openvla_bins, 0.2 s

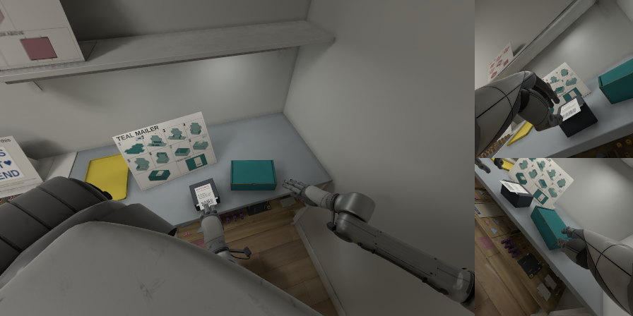R 275 199 734, -5 56 83, -60 -68 42, 39, tips 30 105 101, 29 155 104, 4 166 110, -19 153 110. L -103 224 690, -26 -2 97, 30 95 10, 23, tips 15 -31 134, 25 -70 136, 7 -71 136, -11 -44 72. Base. Head 28 52. Camera 818, 0 -62 -79

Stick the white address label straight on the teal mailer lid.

128 128 128 128 128 128 96 128 128 128 128 128 128 128 128 128 128 128 128 127 133 138 140 124 131 58 128 128 128 128 128 128 128 128 128 128 128 128 128 128 128 128 128
